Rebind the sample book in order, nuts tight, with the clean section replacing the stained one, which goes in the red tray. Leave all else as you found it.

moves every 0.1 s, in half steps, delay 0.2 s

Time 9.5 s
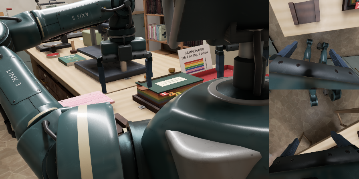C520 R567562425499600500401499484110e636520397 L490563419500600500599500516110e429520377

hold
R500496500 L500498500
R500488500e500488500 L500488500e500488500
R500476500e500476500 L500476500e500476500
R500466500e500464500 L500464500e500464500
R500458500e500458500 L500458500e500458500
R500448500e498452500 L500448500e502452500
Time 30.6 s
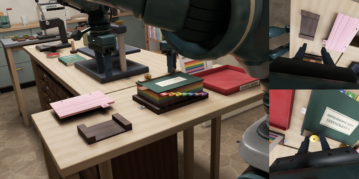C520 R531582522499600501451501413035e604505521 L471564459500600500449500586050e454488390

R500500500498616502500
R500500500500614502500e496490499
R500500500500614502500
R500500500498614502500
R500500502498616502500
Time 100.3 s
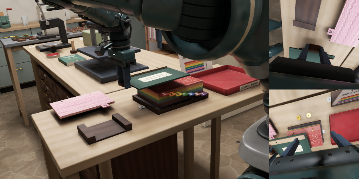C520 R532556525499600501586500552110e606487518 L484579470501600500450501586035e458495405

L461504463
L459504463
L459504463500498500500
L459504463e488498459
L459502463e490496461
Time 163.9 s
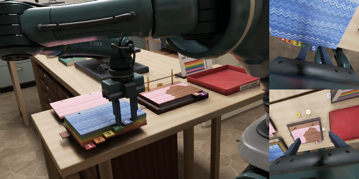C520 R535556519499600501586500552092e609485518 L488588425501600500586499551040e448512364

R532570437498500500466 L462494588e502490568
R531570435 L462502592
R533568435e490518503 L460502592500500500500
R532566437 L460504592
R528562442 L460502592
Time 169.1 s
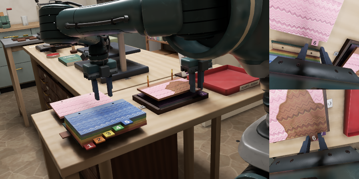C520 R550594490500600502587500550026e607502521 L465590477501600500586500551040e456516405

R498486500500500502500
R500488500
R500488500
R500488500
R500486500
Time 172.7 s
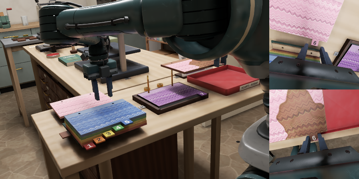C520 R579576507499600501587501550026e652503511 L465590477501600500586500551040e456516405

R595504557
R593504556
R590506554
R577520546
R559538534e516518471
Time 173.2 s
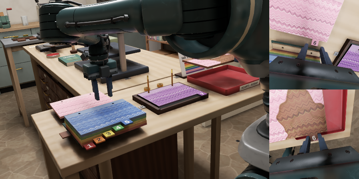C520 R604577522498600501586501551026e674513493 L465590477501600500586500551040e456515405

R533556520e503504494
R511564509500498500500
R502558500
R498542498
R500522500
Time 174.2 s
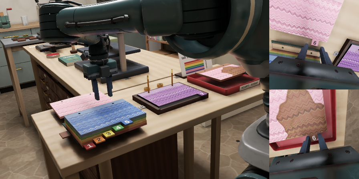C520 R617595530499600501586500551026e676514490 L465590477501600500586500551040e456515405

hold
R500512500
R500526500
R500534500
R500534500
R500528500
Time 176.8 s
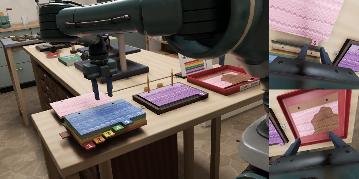C520 R592579528499600502586500551100e664509503 L465590477501600500586500551040e456515405

R394458495
R394458495500502500500
R396458494
R396458494
R394458495
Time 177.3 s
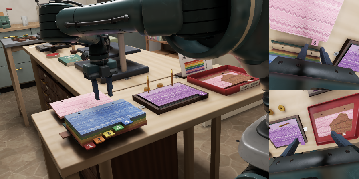C520 R564568526499600501587500550110e640503517 L465590477501600500586500551040e456515405

R396460496
R402462495
R425470496
R449480497
R476490499
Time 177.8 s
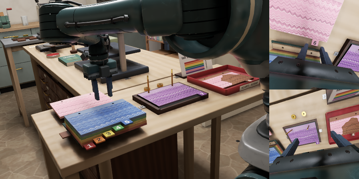C520 R537558525499600501587500550110e615497521 L465590477501600500586500551040e456515405

hold
hold
hold
hold
L500512502
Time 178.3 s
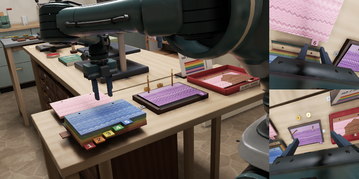C520 R533556524499600501587500550110e608496520 L465590477501600500586500551040e456515405

L501524504
L501536506500502500500
R500500500500502500500 L501538506
L500536502
L500526502
L500514500
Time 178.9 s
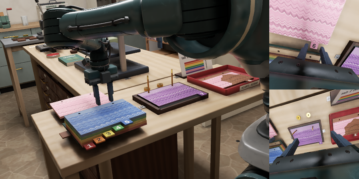C520 R533556524499600501587500550110e608496520 L465596478501600499586500550040e457519407

hold
hold
L500498500500500500460
hold
L500500500
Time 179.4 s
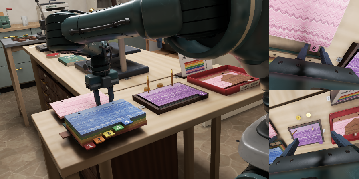C520 R533556524499600501587500549110e608496520 L465600478501600500586500550040e458520407

hold
hold
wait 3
L500484500
L500462500
L500430502
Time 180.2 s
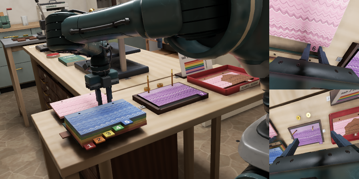C520 R533556524499600501587500549110e608496520 L465600478501600499586500550027e458520407

L506408503
L533406505
L564426509
L591458514502502500500
L605484514e521484537
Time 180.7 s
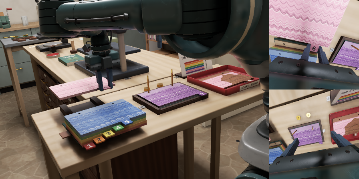C520 R533556524499600501587500549110e608496520 L470581478501600499586499551027e456512406

L611498515
L611498515
L611498515
L611500513
L611500513
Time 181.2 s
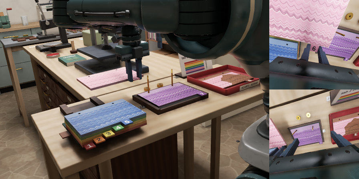C520 R533556524499600501587500549110e608496520 L497577482501600500587499550027e462508415

L611498515
L611498515
L611498515
L611498513
L607498513
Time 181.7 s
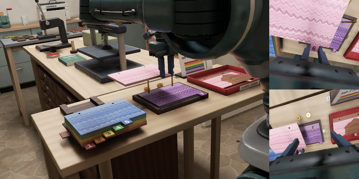C520 R533556524499600501587500549110e608496520 L526577486501600499587499550027e475509429

L588500510
L568504509
L543508506
L525512503
L510508501
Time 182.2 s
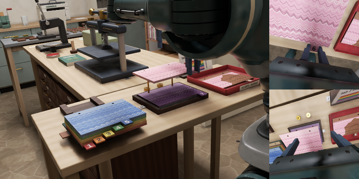C520 R533556524499600501587500549110e608496520 L549578488501600500587499550027e491510440

hold
hold
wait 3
L496500503501500504500
L496502503
L498506500
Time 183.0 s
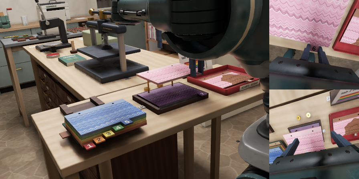C520 R533556524499600501587500549110e608496520 L551579489501600500587499550027e494512441

L500510500
L500510500
L500510500
L500510500
L500498500
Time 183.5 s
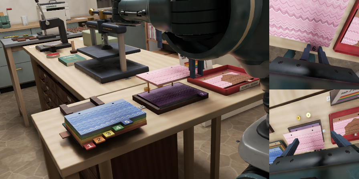C520 R533556524499600501587500549110e608496520 L551582489500600500587500550027e494512442

hold
hold
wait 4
L500498498
L500496498
L500500498
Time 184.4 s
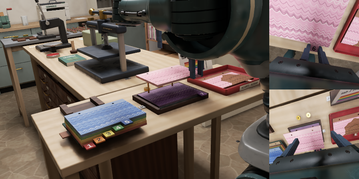C520 R533556524499600501587500549110e608496520 L551582489500600500587500550027e494513442

L500506500
L500510500
L500510500
L500510500
L500512500
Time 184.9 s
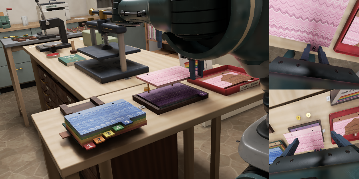C520 R533556524499600501587500549110e608496520 L551583489500600500587500550027e494513442

L500512500
L500510500
L498510500
L498510500
L500510500
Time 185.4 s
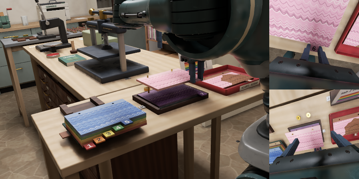C520 R533556524499600501587500549110e608496520 L551586488500600500587500550027e494515442

L500510500
L500510500
L500510500
L500510500
L500510500
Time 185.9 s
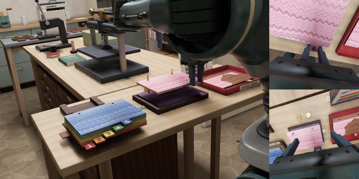C520 R533556524499600501587500549110e608496520 L551589489500600500587500550027e495516442

L500510500
L500512500
L500512500
L500510500
L498510500
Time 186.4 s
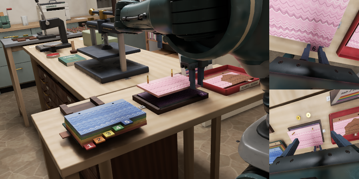C520 R533556524499600501587500549110e608496520 L551592488501600500587500550026e495518442

L498510500
L500510500
L500510500
L500510500
L500510500
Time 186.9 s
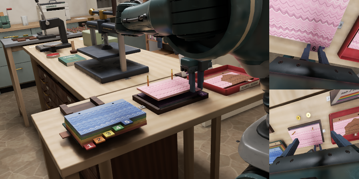C520 R533556524499600501587500549110e608496520 L551595488500600500587500550027e496520442

L500510500
L500512500
L500512500
L498510500
L498508500
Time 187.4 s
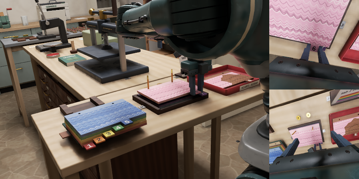C520 R533556524499600501587500549110e608496520 L551598488501600500587500550026e496521442

L500510500
L500508500
L500498500
hold
hold
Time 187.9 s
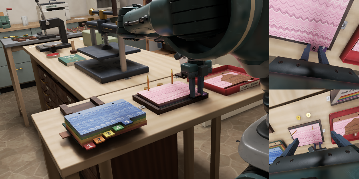C520 R533556524499600501587500549110e608496520 L551600489500600500587500550027e497522442

hold
hold
hold
L500500502500500500514
hold
hold
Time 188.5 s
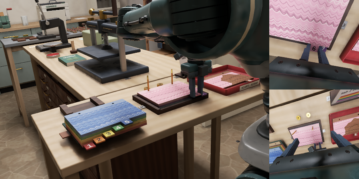C520 R533556524499600501587500549110e608496520 L551600488501600500587500550026e496522442

hold
L498492498
L497478496
L483464482
L462456461
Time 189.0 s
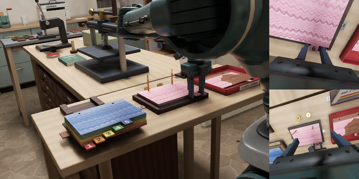C520 R533556524499600501587500549110e608496520 L551599489501600500587500550040e496522442

L442462444
L432474433
L427484425500500500500
L425488424
L425488424500498500500
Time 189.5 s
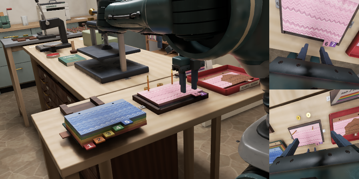C520 R533556524499600501587500549110e608496520 L540590478501600500587499550040e482515435

L425488424
L425486424
L425486424
L425488424
L425488424e454478401
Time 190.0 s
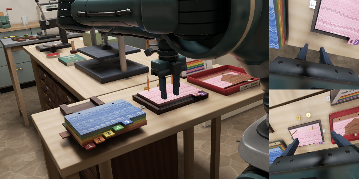C520 R533556524499600501587500549110e608496520 L521587458501600501586499551040e462510415

L425488424
L425486424
L425488424498498502500
L427488425
L439490438
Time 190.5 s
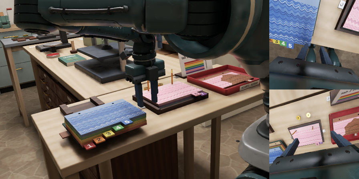C520 R533556524499600501587500549110e608496520 L502583438501600501586498551040e450506387

L457492455
L474496475
hold
L498500498
hold
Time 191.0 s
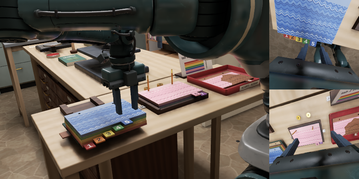C520 R533556524499600501587500549110e608496520 L489581424501600501586499551040e449505363

hold
hold
L500512500
L500526500
L500538500e500512514
L500540500e497508510
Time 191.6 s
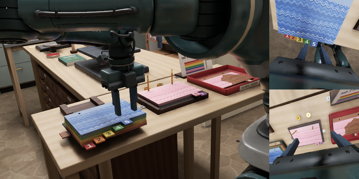C520 R533556524499600501587500549110e608496520 L488582424500600500586500551040e449506363

L500534500
L500526500
L500516500
hold
hold
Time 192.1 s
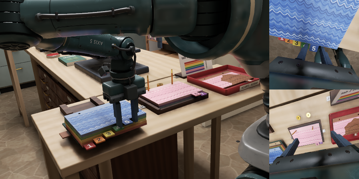C520 R533556524499600501587500549110e608496520 L488591424501600500586499551040e448508366

L500500498500500500460
hold
L500502500
hold
hold
hold
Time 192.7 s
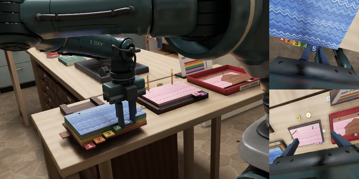C520 R533556524499600501587500549110e608496520 L488591423500600500586500551027e448509366

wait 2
L505488505
L512474514
L534466540
L555466561
L569474575
L574480581e523494622
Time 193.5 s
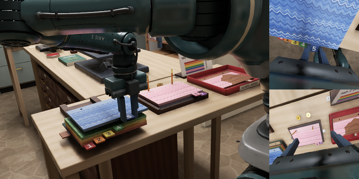C520 R533556524499600501587500549110e608496520 L491587427501600500586499552026e448507370

L576484580502502500500e531492617
L574484581e537494608
L576484580e547494604
L574486579502500500500
L574484581
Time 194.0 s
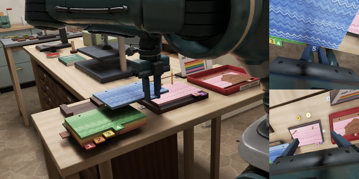C520 R533556524499600501587500549110e608496520 L510582447501600499586500551026e454505401

L574484579
L574484579502502500500
L574484579
L569486575
L564490570
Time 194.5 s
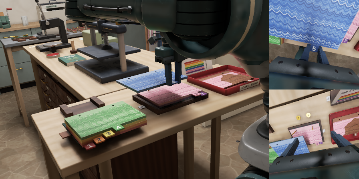C520 R533556524499600501587500549110e608496520 L529578468501600499586500550026e470506425

L550498552
L531506536
L515514520
L508518511
L503514504
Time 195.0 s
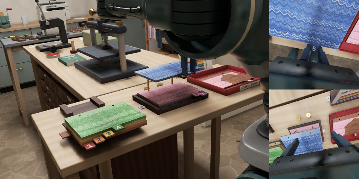C520 R533556524499600501587500549110e608496520 L543577484501600500587500550026e486508437

L500504502
hold
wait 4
L500502500
L500506500
L500510500
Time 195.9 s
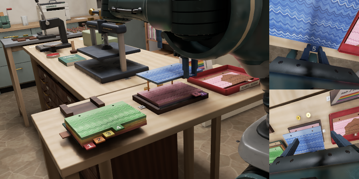C520 R533556524499600501587500549110e608496520 L545579485501600500587499550026e487509438

L500510500
L500510500
L500510500
L500510500
L500510500
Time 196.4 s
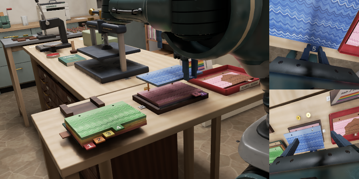C520 R533556524499600501587500549110e608496520 L545582485501600500587499550026e487511438

L500510500
L500510500
L500510500
L500510500
L500510500
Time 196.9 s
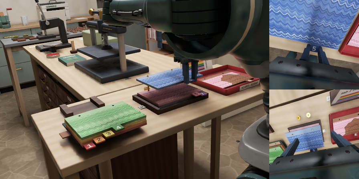C520 R533556524499600501587500549110e608496520 L545585485501600500587499550026e488512439

L500510500
L498510500
L498510500
L498510500
L500510502
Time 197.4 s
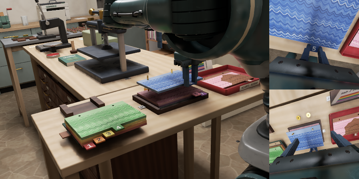C520 R533556524499600501587500549110e608496520 L545588485501600500587499550026e488514439

L500510502
L500510500
L500510500
L500510500
L500510500
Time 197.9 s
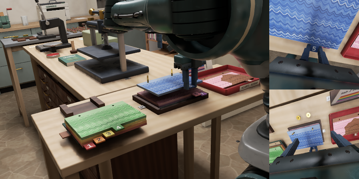C520 R533556524499600501587500549110e608496520 L544591485501600500587499550026e488516439

L500510500
L500510500
L500510500
L498510500
L498510500
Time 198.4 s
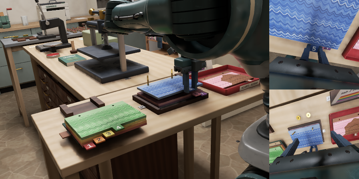C520 R533556524499600501587500549110e608496520 L545594485501600500587499550026e489517439

L500510500
L500510500
L500510500
L500510500
L500508500
